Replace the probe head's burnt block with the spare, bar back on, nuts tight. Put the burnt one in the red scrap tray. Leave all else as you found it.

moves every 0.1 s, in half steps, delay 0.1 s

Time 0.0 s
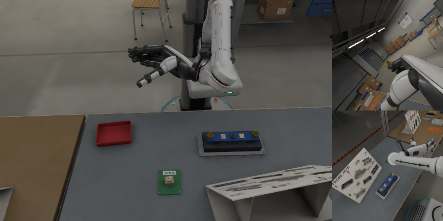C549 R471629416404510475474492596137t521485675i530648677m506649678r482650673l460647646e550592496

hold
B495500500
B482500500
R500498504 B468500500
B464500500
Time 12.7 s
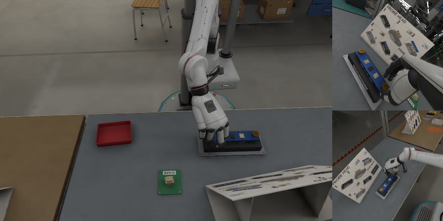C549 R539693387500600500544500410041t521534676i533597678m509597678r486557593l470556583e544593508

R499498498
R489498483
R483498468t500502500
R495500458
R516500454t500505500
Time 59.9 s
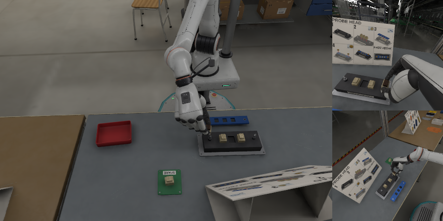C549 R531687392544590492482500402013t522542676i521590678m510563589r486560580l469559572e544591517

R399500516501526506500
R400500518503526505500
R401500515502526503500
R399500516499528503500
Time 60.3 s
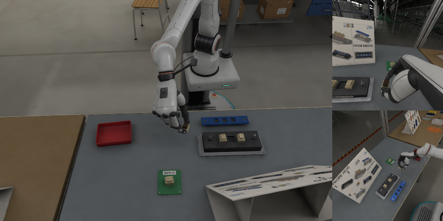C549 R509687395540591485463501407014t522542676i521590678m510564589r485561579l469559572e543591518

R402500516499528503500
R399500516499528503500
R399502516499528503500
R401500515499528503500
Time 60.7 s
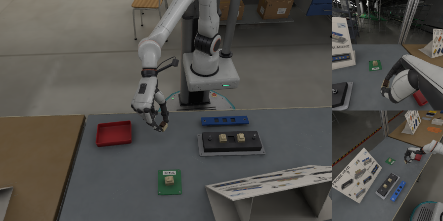C549 R486687398535591477445500417014t522542676i521590678m510564589r485561579l469559572e539591517

R401498515498526501500
R401502515498526501500
R401502515498526501500
R401500515497524499500
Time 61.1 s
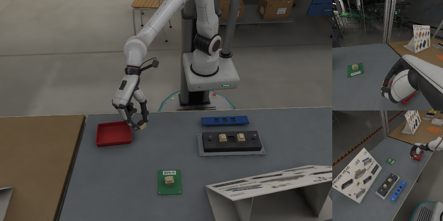C549 R464687401531590469429499429014t522542676i521590678m510564589r485561579l469559572e534593515

R404502515497522499500
R402508516497522499500
R411524513497520499500
R428538509497516499500
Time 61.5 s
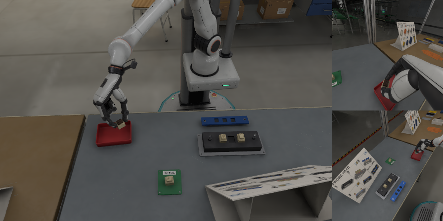C549 R445688403528589463420500440014t522542676i521590678m510564589r485561579l469559572e526595511

R457542506498512501500
R483536503499508503500
R498522501501506502500
hold
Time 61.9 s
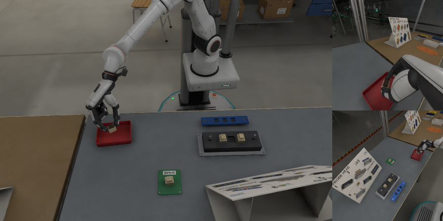C549 R434697405525588460415500448014t521542676i521590678m510564589r485561579l469559572e519599507

hold
hold
hold
hold
hold
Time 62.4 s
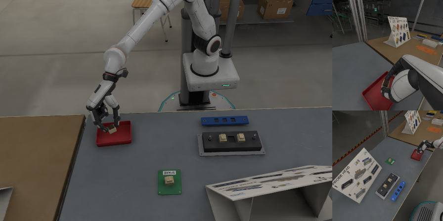C549 R434697404524588460414500449014t521542676i521590678m510564589r485561579l469559572e519599507

R506498501
hold
hold
hold
R501512502
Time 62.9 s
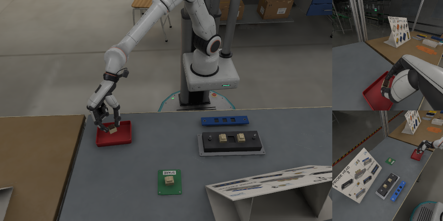C549 R434697405524588460414500449014t521542676i521590678m510564589r485561579l469559572e519599507

R501526502
R501534502
R500532500498500501500
R500524500
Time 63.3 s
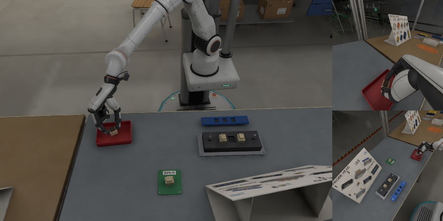C549 R434702405524588460414500448014t521542676i521590678m510564589r485561579l469559572e518600506

R503516501
hold
R503502501
hold
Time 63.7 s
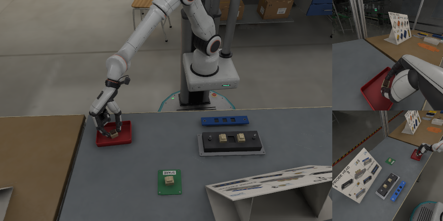C549 R434706404524588460414500448014t522542676i521590678m510564589r485561579l469559572e516601505

hold
R501500502t501509498i501491498
R501498502t500503499i500497499
Rt500499500i500501500
Rt500499500i500501500
Rt500498500i500502500
R503498501t500498500i500502500
R503492501t500494500i500506500m500499502r500499502l500499502
R501486502t500494500i500507500m499501505r501496505
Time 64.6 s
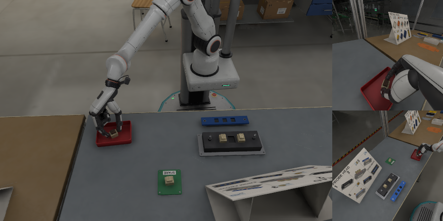C549 R434706405524588460414500448018t522540676i521593678m510564589r485561579l469559572e516601505

R501478502t500495500m499499508r500498508l501497507
R501472502m500500508r500499506l501499504
R503464501m500501505r500500503l501498507
R506466499m500498506r500500503l501499506
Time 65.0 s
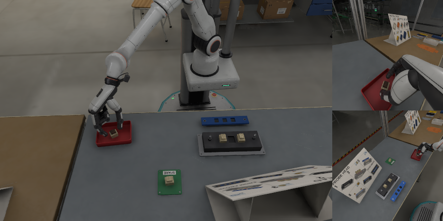C549 R434702405524588459414500449027t521533676i521601678m509563598r486558587l469557578e518600506

R527478479500502500500m500498506r500500503l501498504
R552492458502506499500r500500503l501500502
R568498446503510501500r500500503
R571500444501512502500r500500503
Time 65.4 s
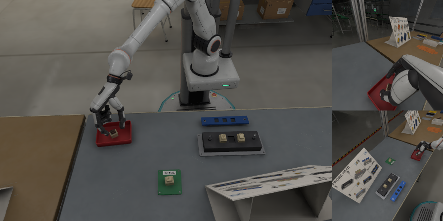C549 R439698400524588459413500450027t521533676i522601678m509561604r486557591l470555584e522598506

R564500451500510500500
R553500460500510500500
R546498464500510500500
R544498465500508500500
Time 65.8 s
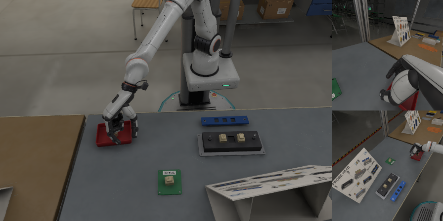C549 R453698389519589458409500458027t521533676i522601678m509561605r486557594l470556584e528597504

R544498465500508500500
R544498465500510500500
R544498465500510500500
R548500463500510500500
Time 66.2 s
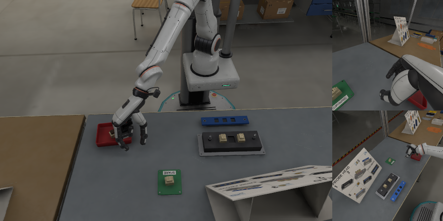C549 R462698381517589457407500464027t521533676i522601678m509561605r486557594l470556584e532597502

R557498455500512500500
R564498448500514500500
R572498441500514500500
R577498438498514501500
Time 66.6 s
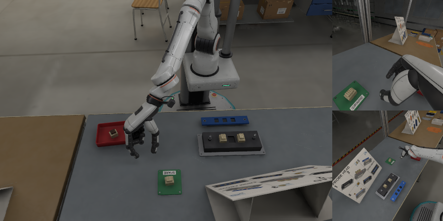C549 R474698371513589456404500472027t521533676i522601678m509561605r486557594l470556584e535598497

R577500438498514501500
R571500444499510498500
R553500457499506498500
R535498473500504500500
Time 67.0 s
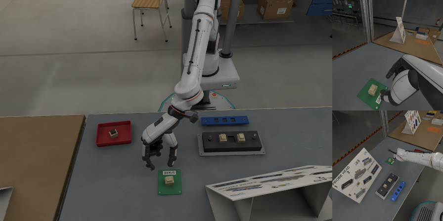C549 R490698357508588454402500482027t521533676i522601678m509561605r486557594l470556584e540601488

R517498489
R505498497
hold
hold
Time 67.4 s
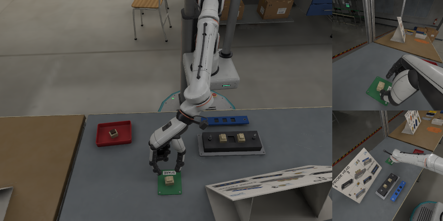C549 R495698353507589454401500484027t521533676i522601678m509561605r486557594l470556584e542603485

hold
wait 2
R498498504
hold
hold
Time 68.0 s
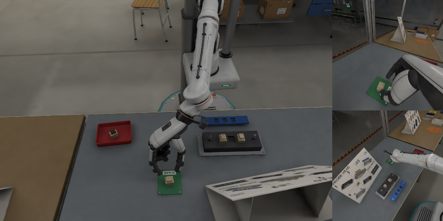C549 R495698353508588454401500484027t521533676i522601678m509561605r486557594l470556584e541603485

hold
R501516494
R503532486
R504538481498502501500
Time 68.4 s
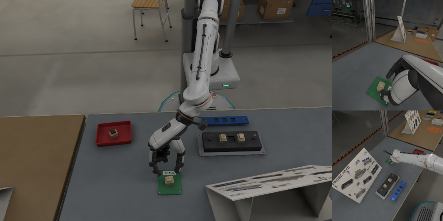C549 R495701352508588454401500484027t521533676i522601678m509561605r486557594l470556584e541603485

R504528481
R503514489
hold
hold
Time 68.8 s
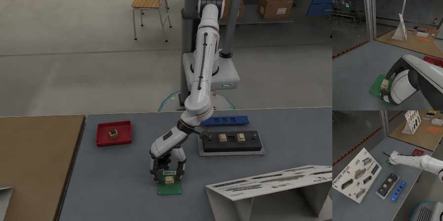C549 R496706349507588453401500485027t521533676i522601678m509561605r486557594l470556584e541607479

hold
R501500502
hold
Rt500502500i500497500
Rt500504500i500495500
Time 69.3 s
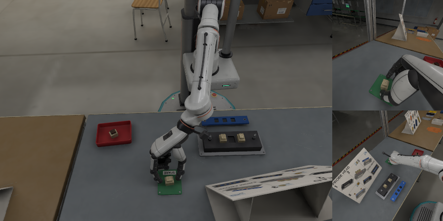C549 R496706349507588453401500485027t521533676i522601678m509561605r486557594l470556584e541607479

hold
Rt500503501i500495500
Rt500503501i500495500
Rt500504500i500495500
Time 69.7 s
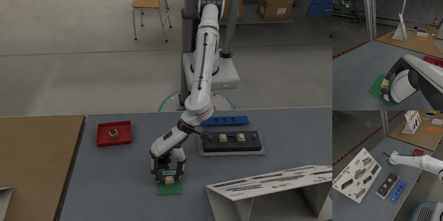C549 R496706349507588453401500485021t522537676i522596678m509561605r486557594l470556584e541607479

Rt500506500i500495500
Rt500505500i500495500
Rt500502499i500497499
Rt500506498i500493498m500500498r500500498l500500499
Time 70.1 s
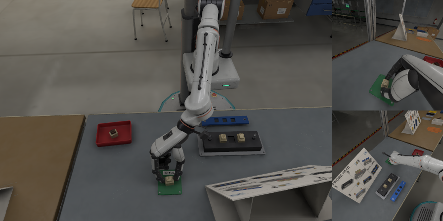C549 R496706349507588453401500485014t522541677i522591679m509562605r486557594l470556584e541607479

Rt500511497i501489497m500500495r500500496l501500496
Rt501513497i502488497r500500496
Rt501514497i502488497m500500495r500500496l501501496
R501494502m500500496r500500496l501501496
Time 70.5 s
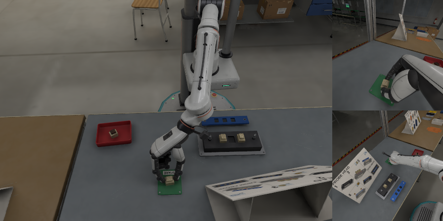C549 R496706349507588453401500485013t521541677i522590678m509562600r486557589l470556581e541607479

R501490502t501513497m500500496r500501496
R501486502m500500496r500501496l500501497
R501482502500498500500m500500496r500501496l500501497
R501466502503492501500m500500496r499501496l500501497
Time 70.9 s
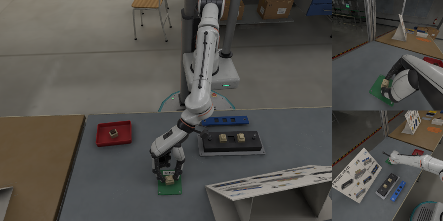C549 R496704349507588453401500485013t521542677i522590678m510562595r486558584l470557576e541606480

R503450505504486502500m500500496r499501497l500501497
R514436510504478502500
R527432516507470503500m500502498r500502498l500501499
R539444525508466505500
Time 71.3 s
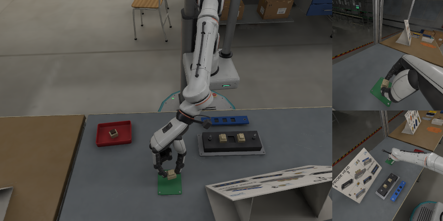C549 R497695350510589456403499475013t521542677i522590678m510562590r486559581l469559573e541603485

R548464531507466503500
R553480533506466501500
R554490534506466501500
R552498534507466500500
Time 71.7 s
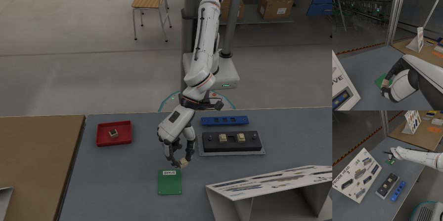C549 R508687356517592464413497451014t521542677i522590678m510564589r486560580l469559573e543597495

R551500532506464499500
R550500530503464498500
R550498530502464496500
R551498532501464494500
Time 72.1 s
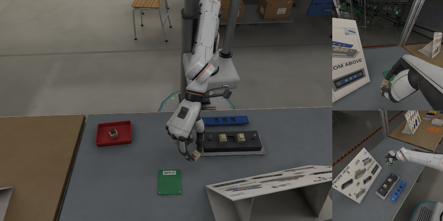C549 R521687364525594474431498428014t521542677i522590678m510564589r486560580l469559573e545595502

R551498532501466494500
R550498530501466494500
R550498530500464493500
R552500534500464493500
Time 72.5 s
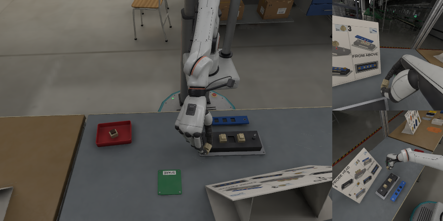C549 R532687371532593483452500412014t521542677i522590678m510564589r486560580l469559573e545593508

R553498533499464491500
R556498533499464491500
R558500537498466489500
R562500539498466489500
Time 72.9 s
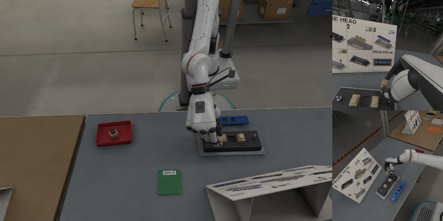C549 R544687379539592492477501403014t521542677i522590678m510564589r486560580l469559573e545592510

R565502540498466489500
R557512535498472489500
R546524528498478489500
R525532517
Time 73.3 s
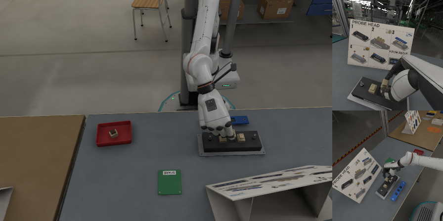C549 R557688387545589499499499400014t521542677i522590678m510564589r486560580l469559573e546592512

R507532507
R500526504
R499518503
R501510502
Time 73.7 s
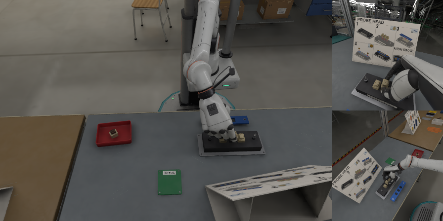C549 R559695388547588501502500400014t521542677i522590678m510564589r486560580l469559573e545592510

hold
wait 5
R498500504
R494502506
R493504507500502500500
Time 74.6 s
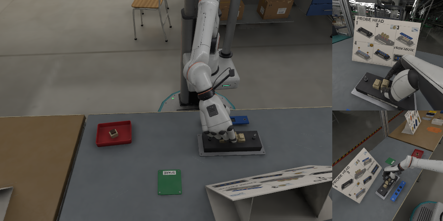C549 R559696388547588501502500400014t521542677i522590678m510564589r486560580l469559573e545592509

R496506505
R499508503
R499510503
R499510503
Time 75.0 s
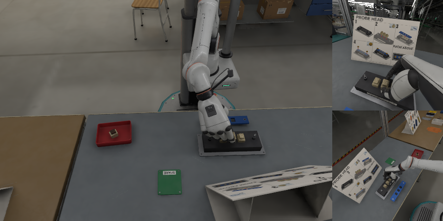C549 R559697389547588500501500400014t521542677i522590678m510564589r486560580l469559573e545593509

R499498503
hold
hold
hold
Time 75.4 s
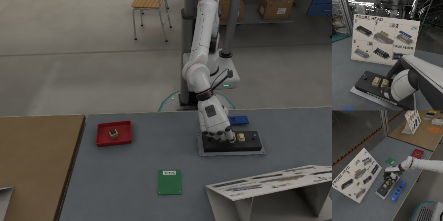C549 R558698389547588500501500400014t522542677i522590678m510564589r486560580l469559573e545593509

hold
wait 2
R501498502
R503496501
R502494499
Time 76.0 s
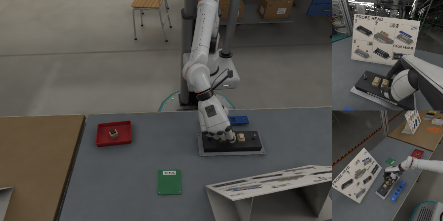C549 R559698389547588501501500400014t522542677i522590678m510564589r486560580l469559573e545593509

R502496499
R500500500
R500506500
R498510501
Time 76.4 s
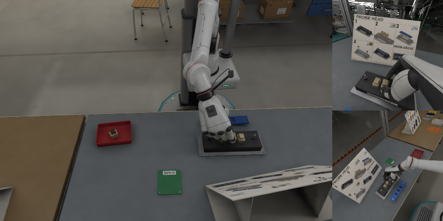C549 R559698389547588501501500400014t521542677i522590678m510564589r486560580l469559573e545593509

R499510503
R501510502t502512497i502487496r499501499
R501506502
R501498502
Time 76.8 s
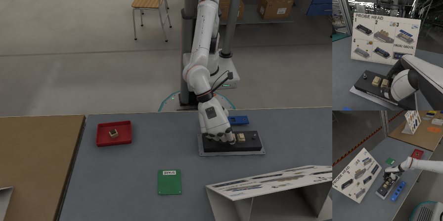C549 R559699389547588501501500400014t522542677i522590678m510564589r486560579l469559572e545593508

hold
hold
hold
hold
hold
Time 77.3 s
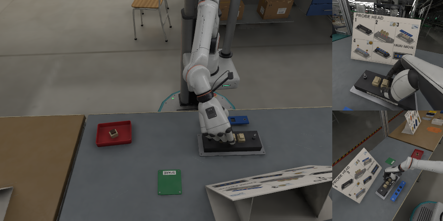C549 R559699389547588501501500400014t522542677i522590678m510564589r485561579l469559572e545593508

Rt501510497i501489497
R501496502t500504499i500495499
Rt500499500i500501500
hold
Rt500499500i500502500
